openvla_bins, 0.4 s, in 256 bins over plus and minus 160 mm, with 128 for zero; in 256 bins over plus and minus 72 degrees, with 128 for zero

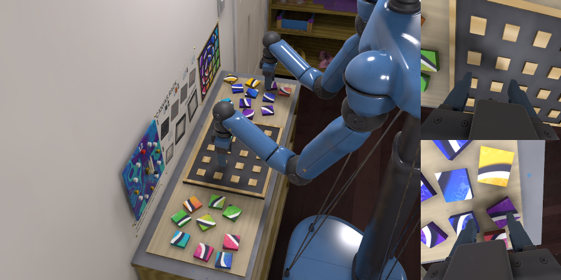R 271 -264 1997, 6 70 71, 33 -68 65, 56. L 56 60 1634, 5 70 72, 29 -70 66, 67. Base. Camera 1299, -6 -70 -71

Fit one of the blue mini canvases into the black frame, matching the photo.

85 139 119 128 130 130 152 111 199 87 127 128 127 182 128 128 128
